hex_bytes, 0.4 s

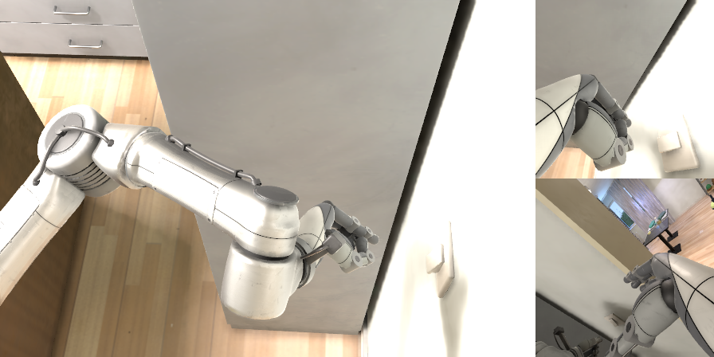R 30 711 -7, 6 13 99, 100 1 -7, 104, tips 9 -10 133, 25 112 135, 7 113 135, -11 113 131. L 112 877 368, 76 64 -5, 16 -26 -95, 0, tips 21 -47 105, 18 -67 138, 6 -48 95, -11 -41 80. Camera 2159, -3 88 48, 100 3 0

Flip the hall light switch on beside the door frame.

80080080080080080000080080080080080080080080080080080080080080080080080080005479DA1287584D6C27CC80C54E93A8014949EC
